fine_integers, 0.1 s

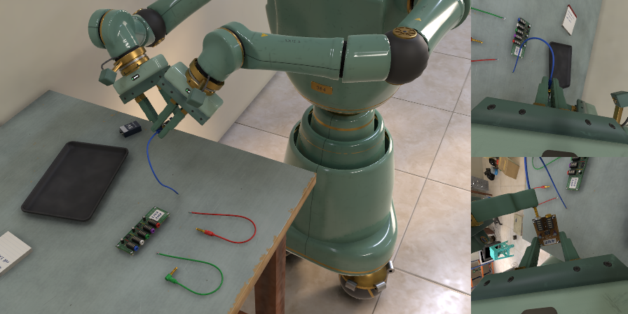R 583 -133 138, 8 63 -77, 45 -71 -54, 39. L 642 -99 171, 45 -49 -74, 6 -81 58, 7. Camera 1235 505 824, -61 -44 -66, -56 83 -5
58252,-13305,13840,-24175,-5445,-3013,3897,64243,-9950,17142,24791,2633,5705,727

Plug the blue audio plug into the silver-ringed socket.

58270,-13314,13865,-24173,-5437,-3029,30,63968,-10062,17069,24794,2625,5694,0
